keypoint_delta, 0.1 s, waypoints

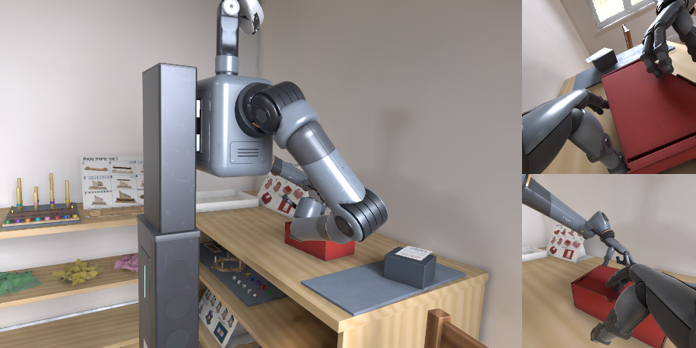R 160 363 1245, -29 77 57, 71 -22 67, 77, tips 17 1 124, 28 92 125, 6 96 124, -13 40 67. L 283 390 1399, -17 98 -13, -64 -1 77, 96, tips 17 11 122, 29 -105 124, 6 -105 125, -13 -40 67. Base. Camera 1216, 0 13 99, 100 -3 0

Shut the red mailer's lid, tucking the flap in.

R501504500501499502495503496t500500500i500500500m500492501r500501501 L500500500t500499500i500500500m500500500r500500499 B500500500
